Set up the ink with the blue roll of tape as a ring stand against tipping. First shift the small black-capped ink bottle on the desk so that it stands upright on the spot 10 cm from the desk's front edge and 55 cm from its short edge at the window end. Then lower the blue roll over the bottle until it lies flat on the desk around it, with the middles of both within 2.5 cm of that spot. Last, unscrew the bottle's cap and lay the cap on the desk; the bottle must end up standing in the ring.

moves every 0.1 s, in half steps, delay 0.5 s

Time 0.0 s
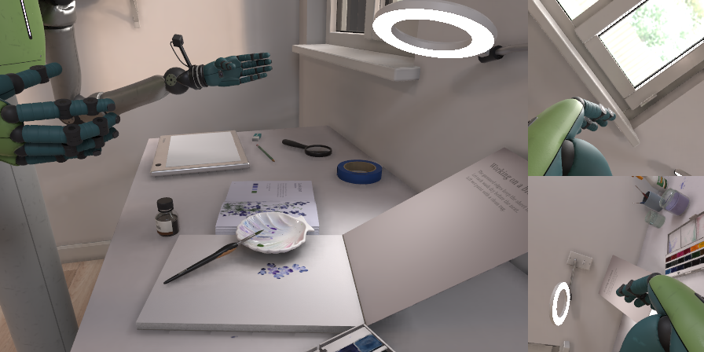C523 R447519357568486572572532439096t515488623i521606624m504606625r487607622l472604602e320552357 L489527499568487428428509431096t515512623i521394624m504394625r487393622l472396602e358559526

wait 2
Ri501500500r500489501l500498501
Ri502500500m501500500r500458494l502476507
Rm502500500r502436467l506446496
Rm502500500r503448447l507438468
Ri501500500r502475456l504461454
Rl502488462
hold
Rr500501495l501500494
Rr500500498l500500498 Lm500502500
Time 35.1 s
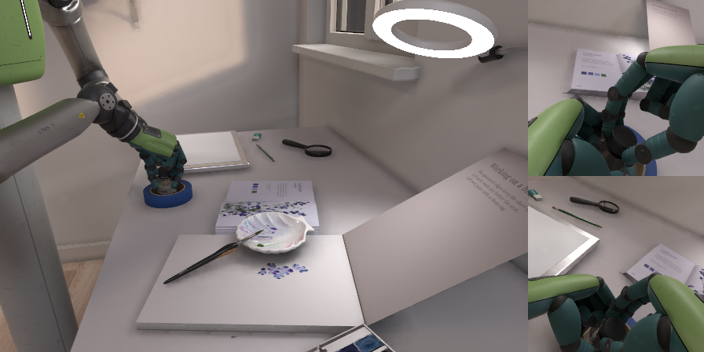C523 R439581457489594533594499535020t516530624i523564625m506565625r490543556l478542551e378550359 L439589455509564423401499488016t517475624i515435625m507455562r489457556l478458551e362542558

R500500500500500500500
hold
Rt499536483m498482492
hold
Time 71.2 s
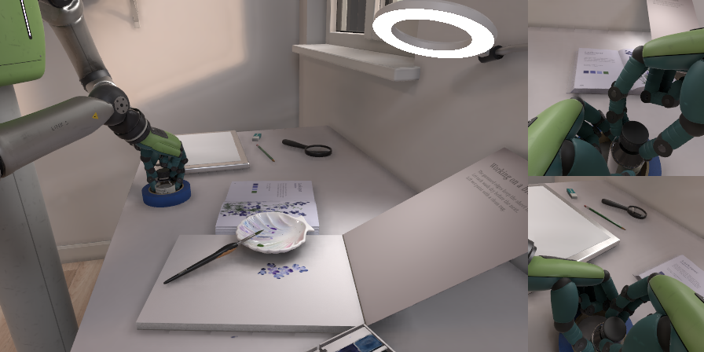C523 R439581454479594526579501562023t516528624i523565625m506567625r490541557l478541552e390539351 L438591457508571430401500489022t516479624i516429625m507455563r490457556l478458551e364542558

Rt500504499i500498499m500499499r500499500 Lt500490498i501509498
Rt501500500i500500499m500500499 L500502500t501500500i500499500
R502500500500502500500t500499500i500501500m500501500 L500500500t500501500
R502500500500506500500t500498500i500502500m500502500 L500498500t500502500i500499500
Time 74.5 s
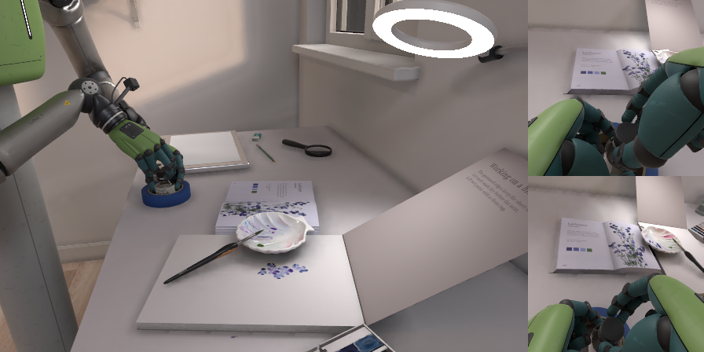C523 R438581454516594530589500454027t515526624i523569625m506567625r490540566l478539560e364561380 L438590455508571430401500489023t515480624i515427625m507456571r490460563l479461557e364543557

R504500500502434500500t501516496i500495499m500493498r500500497 Lm500500497r500499497l500499498
R504500500500436500500t501516496m500492498l501500497 Lm500500497
R504500502500440502500t500515496i499494498r500500497 Lm500499498r500499498l500499499
R504500502502442502500m500492497r500500497l501500497
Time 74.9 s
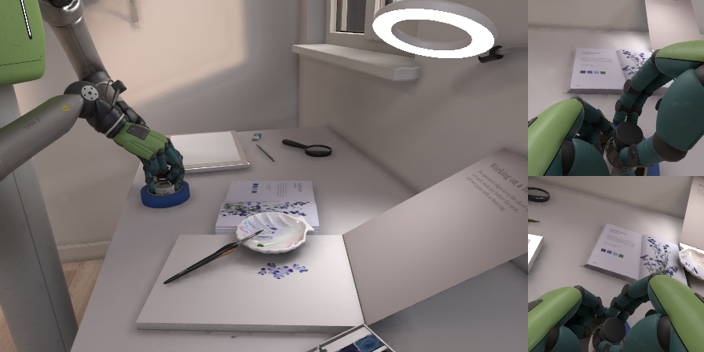C523 R439581454502594533600500495027t515525624i523566625m506568625r490540566l478539560e372555364 L438591455508571430401500489023t516480624i515427625m506456568r490460560l479461555e364543557

R504500502502448502500r500500497
R502500500500456502500r500500497l500500498 Lm500499499r500499499l500499499
R502498502500470500500r500500497l500500498
Rt500513496i500497499m500494498l500500498
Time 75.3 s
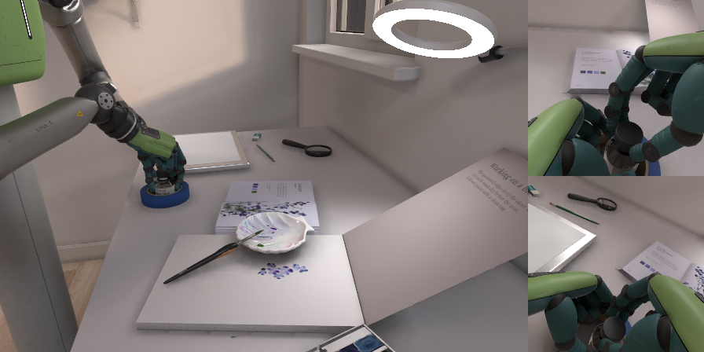C523 R439581454486594530591500542022t516529624i524566625m506567625r490540563l479539557e384544353 L438591455508571430401500488023t516480624i515427625m506456564r490459557l479460552e364543557

Rt499510497i500498499m500495499r500501498l500501498
R500500500
Rr499501498
R500498500r499501499l500501499
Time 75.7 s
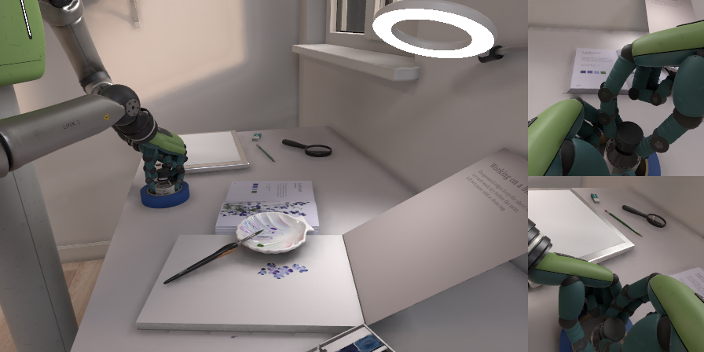C523 R439581454475594523569501572022t516529624i523565625m506566624r490540560l479539554e394536350 L438591455508571430401500488024t516480624i515427625m506455563r490458556l478459551e364543557

R500494500
R500490500
R500500500t500511498i499496500m500493498r500502499l500501499 L500500500
hold
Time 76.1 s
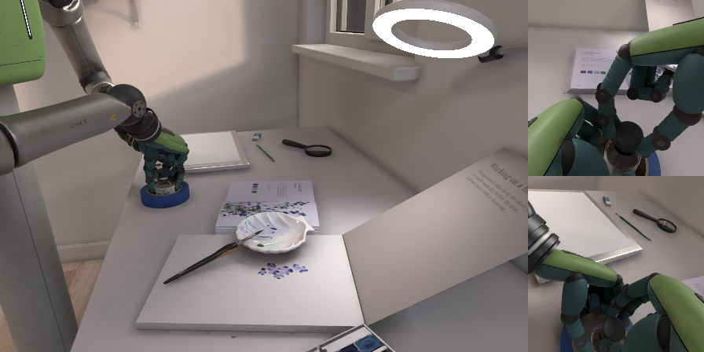C523 R439581454475594522568501574023t516528624i524566624m506567625r491541558l479540552e394536350 L438591455508570430401500488024t516480624i515427625m506455563r490457556l478459551e364543557

hold
Rt500511497
hold
hold
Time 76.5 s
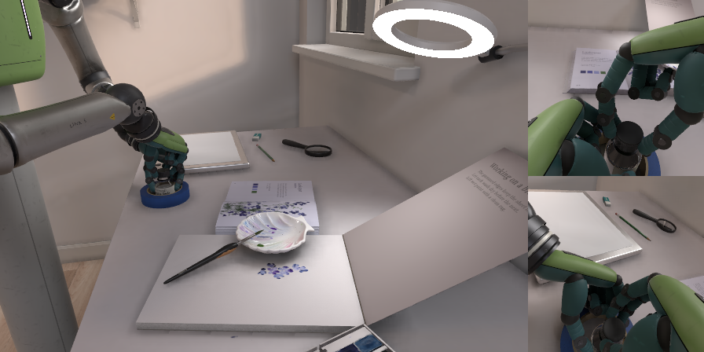C523 R439580454475594522568501574023t515529624i524566624m506567625r490541557l478541551e394536350 L438590455508570429401500488024t516480624i515427625m506455563r490457556l478459551e364543557

Rt500510497i500497499m500494498 Lt498487497i502513497l500499500
Rt500504499i500499499m500498499 Lt497493499i501507499
Rt500499500i500501500m500501500 Lm500500501
Rt500499500 Lt498491499i501508499
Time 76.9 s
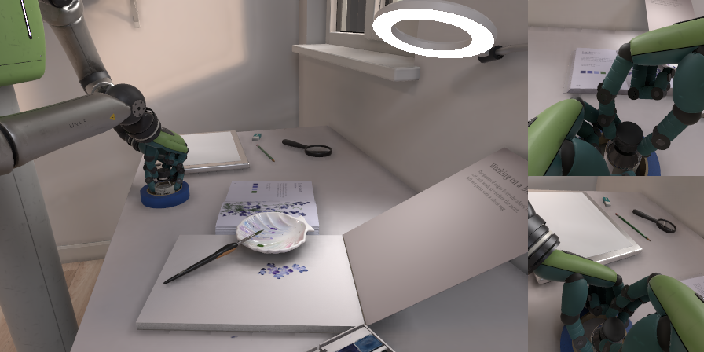C523 R439580454475594522568500574023t515528624i523566625m506567625r490543556l478542551e394536350 L438591455508571430401500489024t516480624i515427625m506455563r490457556l478459551e364543557

Rt500499500i500502500m500502500 Lt499491499i501507499
Rt500498500i500503500m500503500 Li501508499
Rt500495500i500505500m500505500 Lt499489498i501510498
Rt500493500i500506500m500505500r500500503l500499501 Lt499487498i501512498m500500499
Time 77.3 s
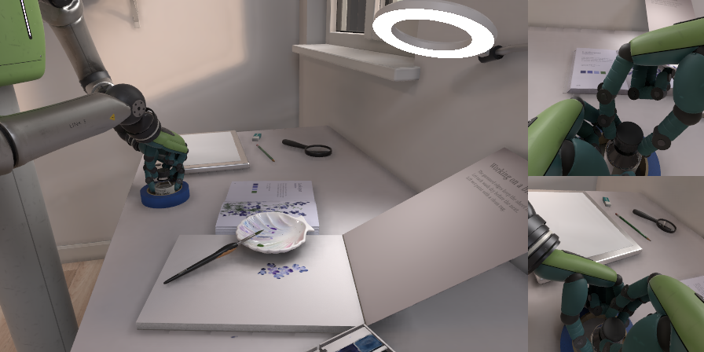C523 R439580454475594522568501574024t515528624i524566625m506567625r490543556l478542551e394536350 L438591455508571430401500488025t515481624i516427625m506455563r490457556l478458551e364543557

Rr500499504l501498505 Lt499486497i501513497
Rt500497500r500498507l501497505 Lt499484497i501515497
Rl501498506 Lt500484497i502516497
R502500500502502500500r500500503
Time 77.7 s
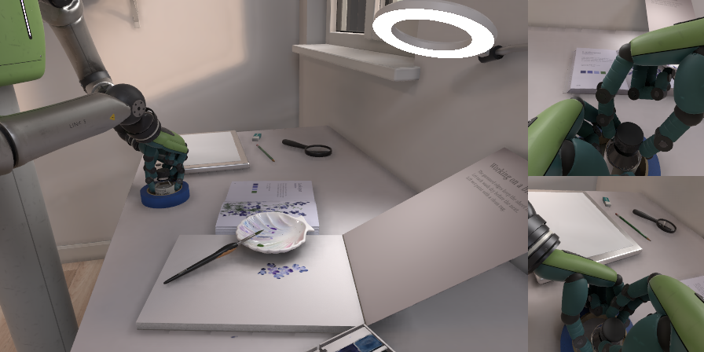C523 R439580454475594522568500574029t515526625i524569625m506570625r490543556l478542551e394536350 L438590455508571430401500489025t515481624i516427625m506455564r490457556l478458551e364543557

R502500498502506500500r500500502l500500503
R500500498502522500500m500502500r500500502
R498502498500538502500m500501500 Lt500485497i501513497
R496502500500550502500l500500501 Li501514497
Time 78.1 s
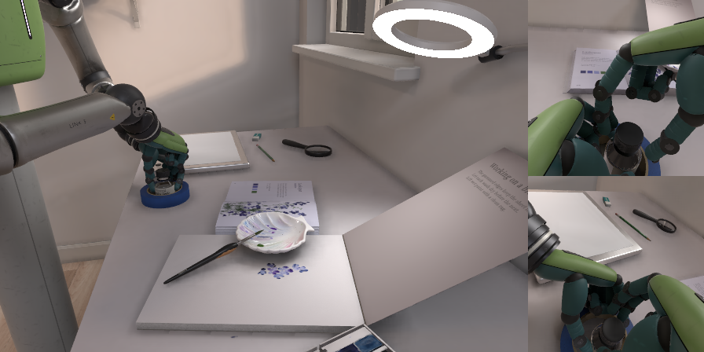C523 R439580454475594522568501574039t515520625i524574625m506573625r490541561l479539555e394536350 L438590455508571430401500489024t515480624i515427625m506455563r490457556l478458551e364543557

R498500500500560500500m500499500r500499501 Lt499489498i500510498
R496498500500568498500 Lt499491498i500508498
R496500500498572498500r500499501 Lt499492499i500507499
R496500500498574500500 Lt500491499i501508499
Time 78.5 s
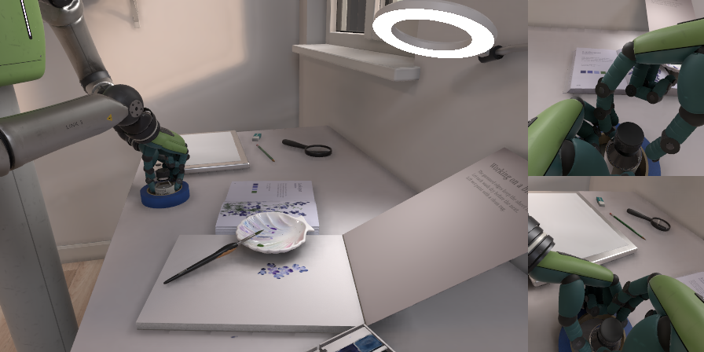C523 R439580453477594526576500565040t515519625i524574625m506574625r490541565l478539559e389540350 L438591455508571430401500489024t515480624i516428626m506455563r490457556l478458551e364543557

R496500500500574500500e450546580 Lt500493499i501507499m500500501
R496500502500570500500e460536582 Lt500491498i501509498
R496500504498566500500e468528586 Lt500492499i501508499
R498500504498560500500e474520581 Li501507499
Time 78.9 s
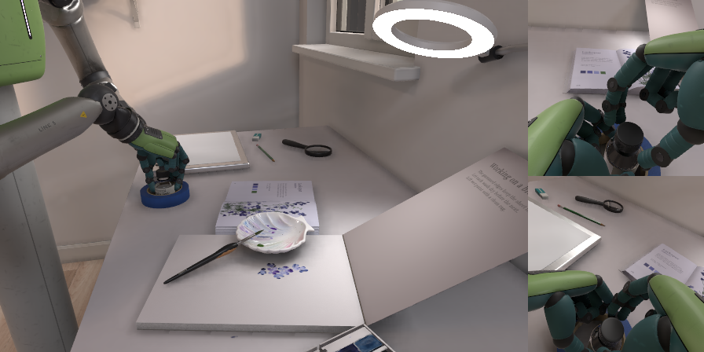C523 R439580453491594534597500524040t515519625i524574625m506574625r490540566l478539559e375551359 L438590455508571430401500489025t515480624i515427625m506455563r490457556l478458551e364543557

R498500504498552500500e482514571 Li500507499r500500501l501501501
R498502502498532500500 Lm500501501
hold
Lt500491498i501509498
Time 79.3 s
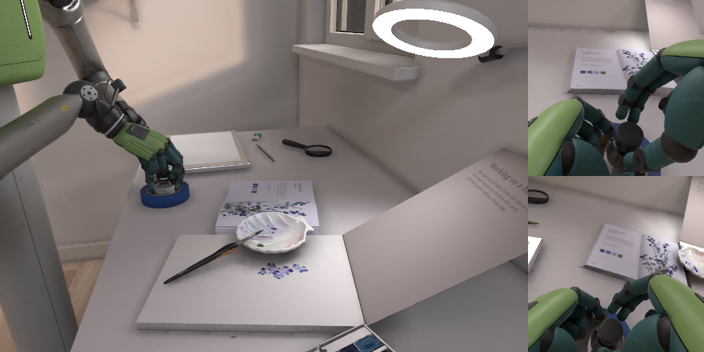C523 R439580453510594534595501470040t515519625i524574625m506574625r490540566l478539559e365560376 L438591455508571430401500489025t515481624i516427625m506455563r490457556l478458551e364543557

R500500500500500500500 Lt500489498i501510498m500500499r499500499
Rt500502500i500499500m500499500 Lt500490498l500499499
Rt500506500i500496500m500495500 Lt500493499i501507499
hold
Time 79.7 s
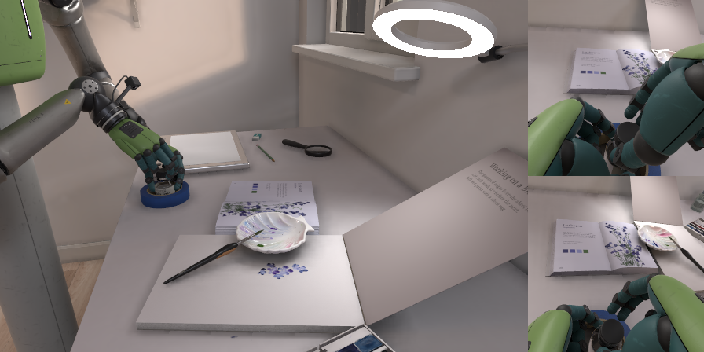C523 R439580453520594528582500442040t515519625i524574625m506574625r490540566l478539559e363562386 L438590455508571430401500489025t515480624i515427625m506455564r490457557l478459552e364543557

Rt500505500i500496500m500495500 Lm500500501r500500501l500500501
Rt500505500i500496500m500495500
Rt499500500i500496500m500495500
Ri500496500m500495500
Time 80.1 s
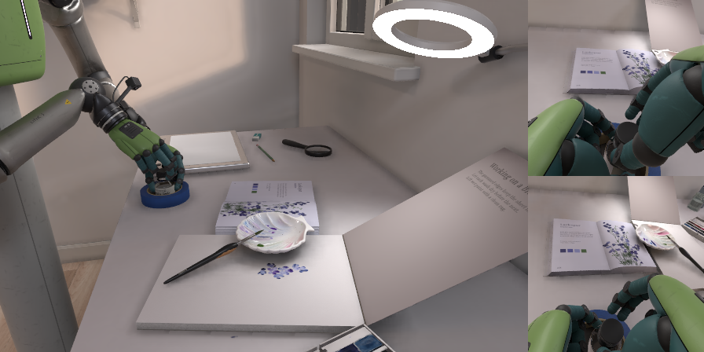C523 R439580453520594528582500442038t515520625i524573625m506573625r490540566l478539559e363562386 L438591455508571430401500489024t515480624i515427625m506455563r490457556l478458551e364543557

R500500500i500496500m501500500
Ri500496501m500501500
Ri500496500
Rt500506499i500499499m500496499
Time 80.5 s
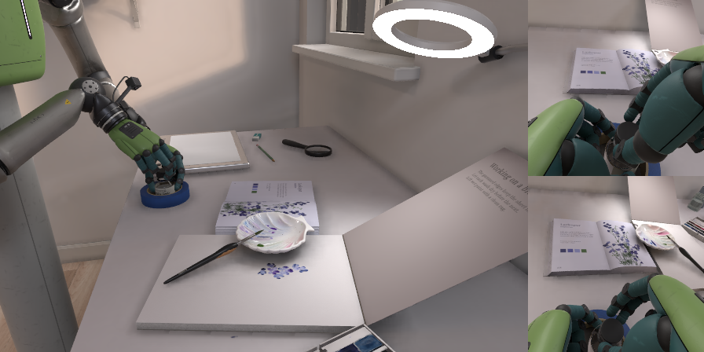C523 R439580453520594528582500442027t515525625i524568625m506567625r490540566l478539559e363562386 L438591455508571430401500489024t515481624i516427625m506455564r490457557l478458552e364543557

Rt501512497i499497498m500494498r500500497l501501498
Rt501509498i499498499m500495499
R500500500500484500500t501509498i499496499r500500497l501501497
R502500500500464500500t501510498i499495499m500494498r500500497
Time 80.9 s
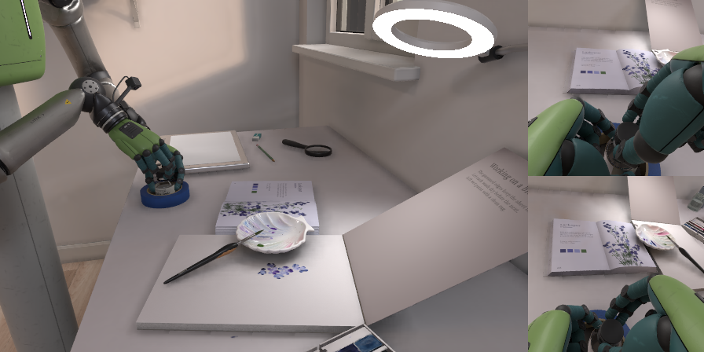C523 R439580453520594528582500442026t515524625i524565626m506566626r490540566l478539559e363562386 L438591455508571430401500489024t515481624i516427625m506455564r490457557l478458552e364543557

R504500498500450500500r500500497l500500498
R504498498500442500500t500511497r500500497l500500498e530478423
R504500498500434500500t500513497i500494499m499493498r500500497l500500498e540470414
R504500498500430500500t500515496i500493498m499493497l500501498e546462414
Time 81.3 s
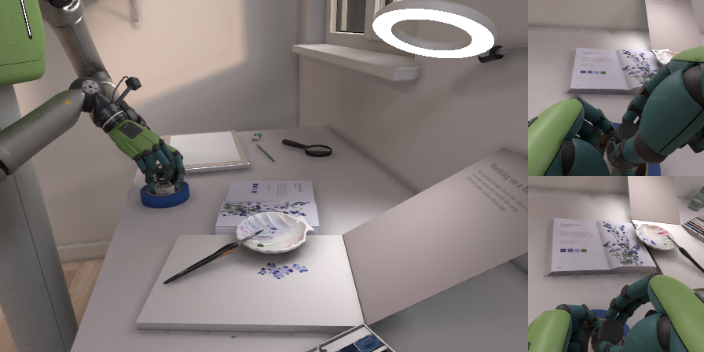C523 R438580453519594529583500444024t515526624i523565625m506565625r490540564l479540558e363561384 L438591455508571430401500489024t515481624i516427625m506455564r490457557l478458552e364543557

R504500500500426500500i499493498m499492497r500501497l500501498
R504500500502426502500l500501498
R504500500502430502500l500501498
R504500500502434500500
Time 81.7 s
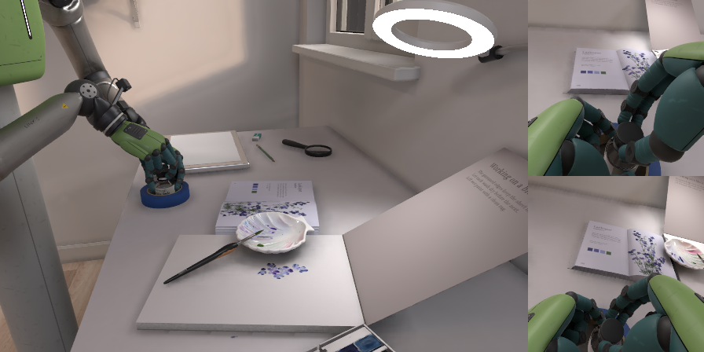C523 R439580453507594533598500480023t516526624i523564625m507564625r490540560l479540555e369557368 L438591455508571430401500488024t515481624i516427625m506455564r490457557l478458552e364543557

R504500500500442500500r500501499
R504500498500450500500
R502500500502468502500
Rt500515496r499501499
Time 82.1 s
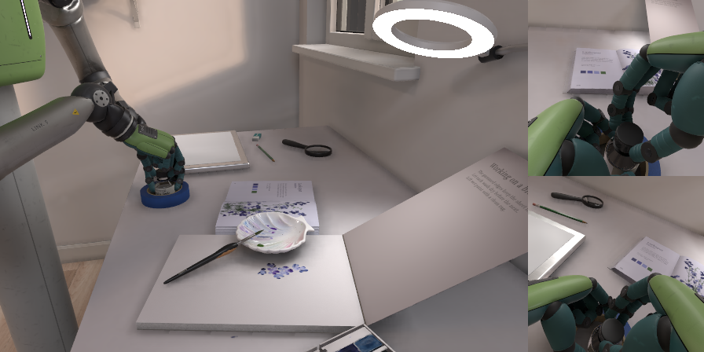C523 R439580454488594532594500535022t515527624i523564625m506564625r490541557l478541552e382546354 L438591455508571430401500489025t515481624i516427625m506455564r490457557l478458552e364543557

Rt500511498i500496499m501494498l500500499
Rt499510498m501495498r499501499
Ll501501500
R500498500r500501500
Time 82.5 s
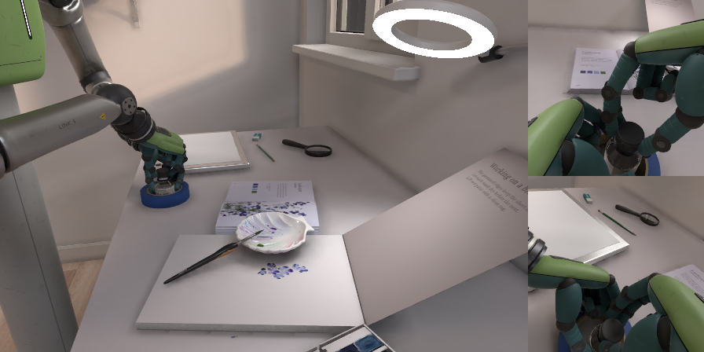C523 R439580453477594525573500569022t515527624i523564625m506564625r490542556l478542551e392537350 L438591455508571430401500489025t515481624i516427625m506455564r490457557l478458552e364543557

R500494500
R500490500
R500490500
R500490500
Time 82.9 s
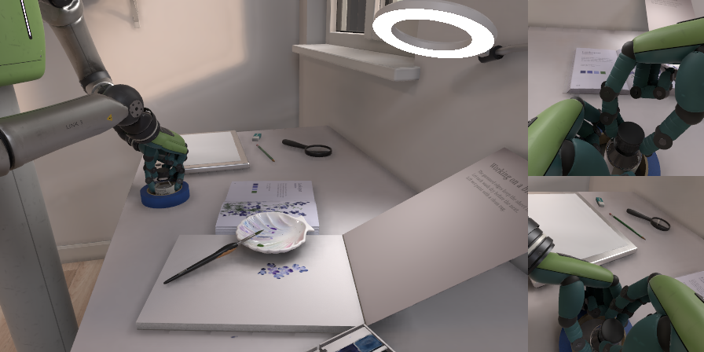C523 R439580454475594525571500570023t515526624i524564625m507565625r490542556l478542551e392537350 L438591455508571430401500489025t515481624i516427625m506455564r490457557l478458552e364543557

R500490500t502510498i499497499m499493498
hold
R500498500
hold
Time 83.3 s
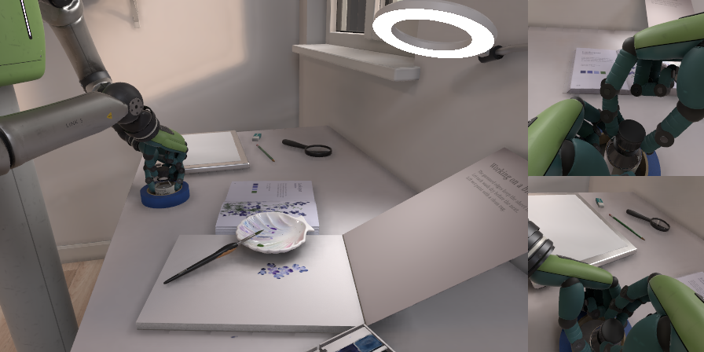C523 R439578454475594525571500570023t514526624i524564625m507565625r490543556l478542550e393536349 L438591455508571430401500489025t515481624i516427625m506455564r490458557l478459552e364543557

hold
R502488492500504500500 Lt500495499i500504499
R503480482500510500500 Lt500499500i500501500
R506486466500520500500 L500498500t500501500i500499500
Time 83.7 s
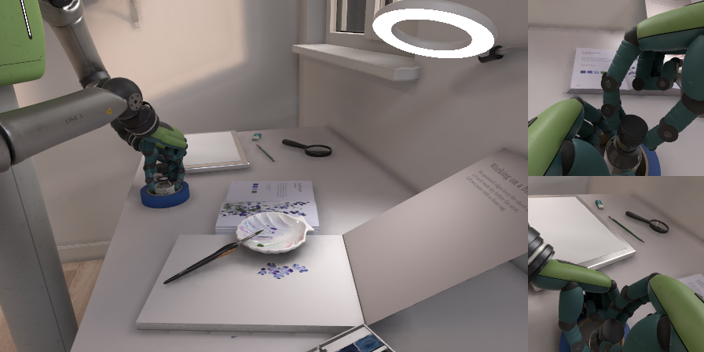C523 R439577454475594525571500570023t515526624i524564625m506564625r490543556l478542550e393536349 L438591455508571430401500489025t515481624i516427625m506455564r490458557l478459552e364543557

R509498450498530500500 Lt500502500i500499500
R509504442498536500500 L500496500t500502500i500498500
R511504440500536500500t499511497 L500492500t500502500i500498500
R511504442500536500500t500512497i499496499m500493497 L500486504
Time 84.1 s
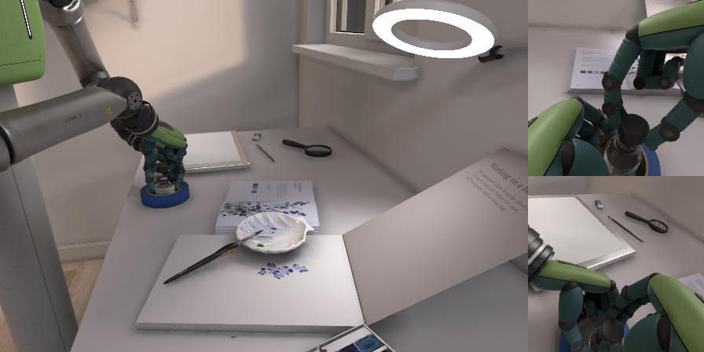C523 R440575452476594526573500569023t515526624i524564625m506564625r490543556l478542550e392536348 L438591455508571430401500489025t515481624i516427625m506455564r490458557l478459552e364543557

R511506444500534500500t499511497m500494497e459502476 L497478512i500498500m500501504r500502503l500501503
R509510450500532500500t500511497e463502480 L496476530m500500506r500502504
R508518458500526500500i500496499 L496476544m500500506r500501503
R503532472500518500500 L495470550m500500506r500500502l500500502
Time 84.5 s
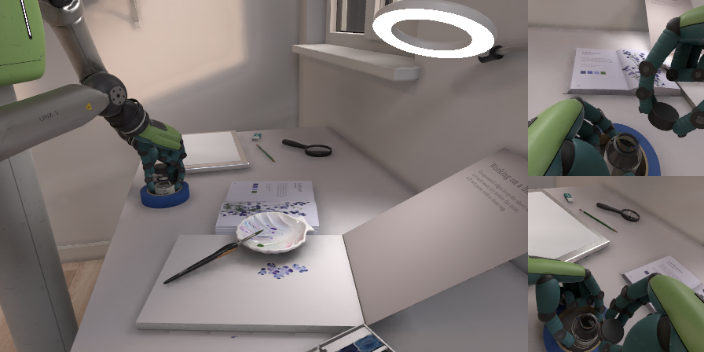C523 R442575441482594530587501550023t515526624i524564625m506564625r490543556l478542550e383537341 L438590455508571430401500489028t515483624i515425625m506455564r490458557l478459552e365542557

R503544484498510500500t500510498 L493464550r500500502
R502550494 L493452554l501500502
R500552498 L493438558m500500501r500500502e507416558
R498546500 L493438552r500500502l501500502e509412555
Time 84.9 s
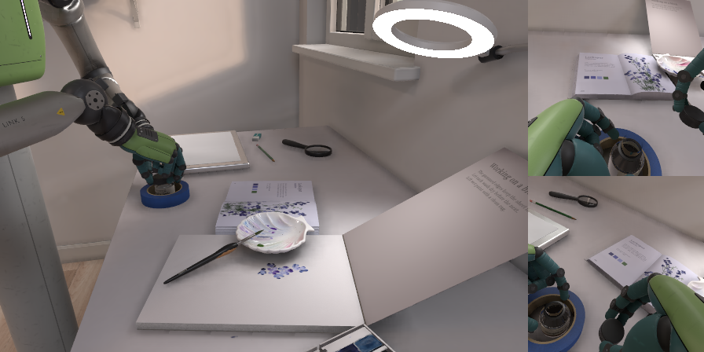C523 R444576430490594534596500527023t515527624i523564625m506564625r490543556l478542550e375538337 L438585460508571430401500488030t515484624i515423625m506456569r490459560l478460555e364536564

R500538500 L496444546m500500501r500500502
R500522502 L496456536r500500502l500500502
R500508502 L497468526
L499484514l500501501
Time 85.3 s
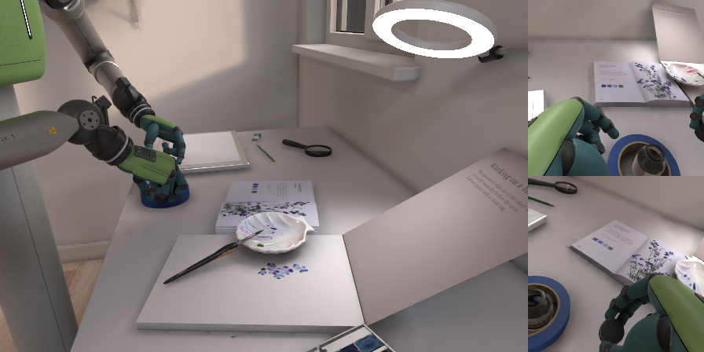C523 R445586427492594533598501520023t515526624i524564625m506564625r490543556l478542550e371541338 L436576472508571430401500488030t515484624i515422625m506456573r490459563l478460557e364521576

hold
hold
hold
hold
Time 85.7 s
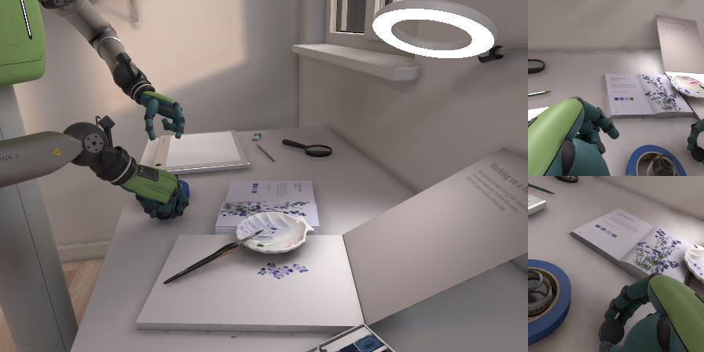C523 R445593427492594533598501521023t515526624i524564625m506564625r490543556l478542550e370542340 L435564481508571430401500488030t515484624i515422625m506456574r490459565l478460559e365506583

R500504500
R500508500
R500512500
R500512500
R500500500t501511497i499497499
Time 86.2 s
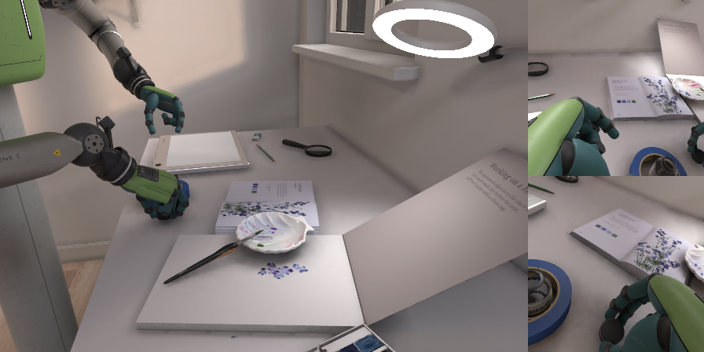C523 R445593427492594533598501521023t515526624i524564625m506564625r490543556l478542550e370542340 L435563482508571430401500488030t515484624i515422625m506456574r490459565l478461559e365505583

Rt501513497i499497499
hold
Rm500493498
hold
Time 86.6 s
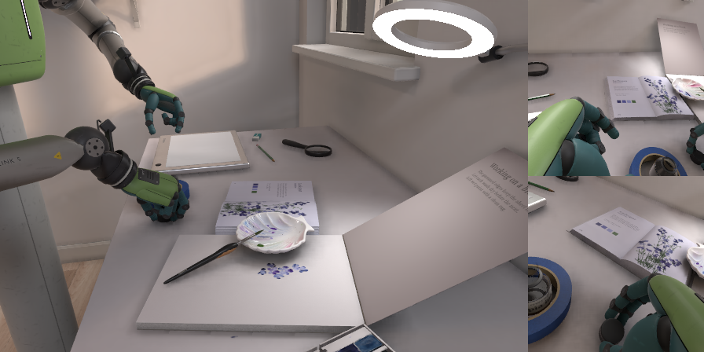C523 R445595427493594533598500521023t515526624i524563625m506564624r490543556l478542550e369543340 L435563482508571430401500488030t515484624i515422625m506456574r490459565l478461559e365505583

hold
Rt500511497m500494498
Rt500505499i500498500m500497499
R500500500t500499500i500501500m500501500
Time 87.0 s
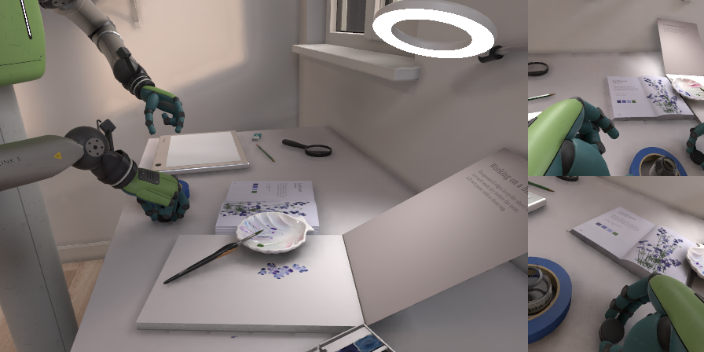C523 R445594427492594533598501521023t515527624i523564625m506564625r490543556l478542550e369543340 L435563482508571430401500488030t515484624i515422625m506456574r490459565l478461559e365505583

Rt500499500
Rt500499500i500502500m500502500
Rt500498500i500503500m500502500
Rt500496500i500504500m500504500
